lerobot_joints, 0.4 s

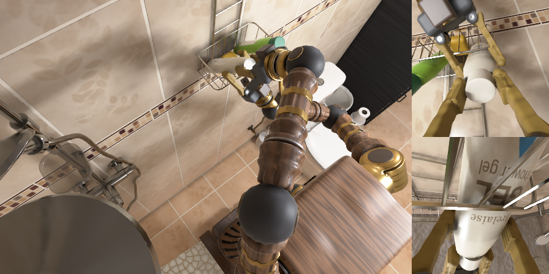R joints 45 32 134 122 -66 33 85, 515 -84 1553, 62 35 70, -26 94 -24, 60. L joints 162 -7 57 79 -50 -64 -108, 468 -82 1604, 67 -3 -75, -4 100 -8, 37. Torso joints 695. Camera 179 296 2215, 29 -25 -92, -61 -79 2
{"right_j1.pos": 44.9, "right_j2.pos": 31.9, "right_j3.pos": 133.6, "right_j4.pos": 121.5, "right_j5.pos": -66.3, "right_j6.pos": 33.0, "right_j7.pos": 85.2, "right_grip.pos": 60, "left_j1.pos": 161.9, "left_j2.pos": -7.3, "left_j3.pos": 57.0, "left_j4.pos": 78.5, "left_j5.pos": -49.6, "left_j6.pos": -63.5, "left_j7.pos": -107.7, "left_grip.pos": 37, "t1.pos": 695.1}

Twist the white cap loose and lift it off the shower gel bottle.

{"right_j1.pos": 44.7, "right_j2.pos": 31.6, "right_j3.pos": 133.7, "right_j4.pos": 121.7, "right_j5.pos": -66.3, "right_j6.pos": 33.8, "right_j7.pos": 84.7, "right_grip.pos": 50, "left_j1.pos": 162.5, "left_j2.pos": -7.9, "left_j3.pos": 55.8, "left_j4.pos": 78.1, "left_j5.pos": -47.9, "left_j6.pos": -63.2, "left_j7.pos": -56.4, "left_grip.pos": 27, "t1.pos": 695.3}
